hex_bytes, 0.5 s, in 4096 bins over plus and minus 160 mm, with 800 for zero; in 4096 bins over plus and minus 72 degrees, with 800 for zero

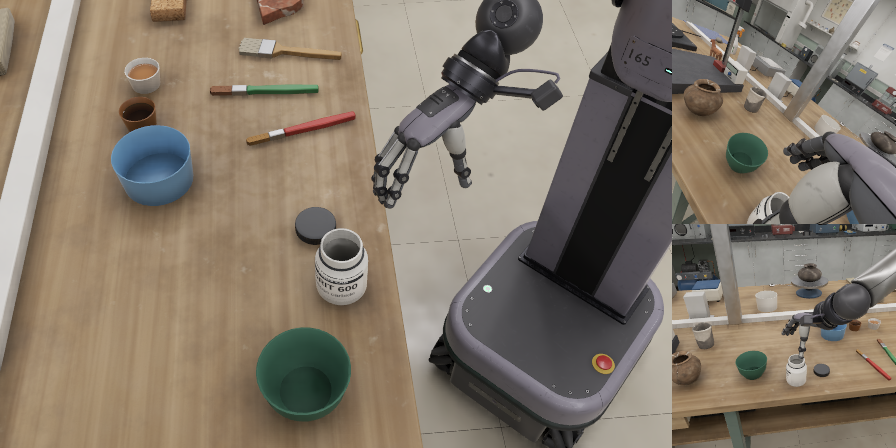R 100 629 523, 2 93 -36, -93 -11 -36, 81, tips 13 -10 103, 18 89 104, 3 90 105, -11 90 102. Camera 865, 0 80 60, 100 1 0

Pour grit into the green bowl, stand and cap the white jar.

41095294474B92E9D2000800800800800800800800800800800800800
